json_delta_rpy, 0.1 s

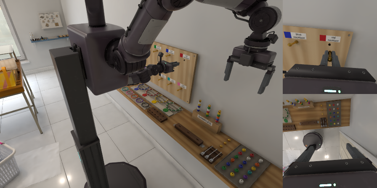R 370 -507 522, 0 0 -100, 0 -100 0, 110. L 586 20 391, 100 0 -3, 0 -100 0, 11. Base. Camera -214 -731 793, 48 71 -51, 82 -57 -2

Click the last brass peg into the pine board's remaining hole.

{"right": {"position": {"x": 0.2, "y": 0.3, "z": 0.1}}, "left": {"position": {"x": 5.4, "y": 0.8, "z": 1.5}, "grip": 0.00}}
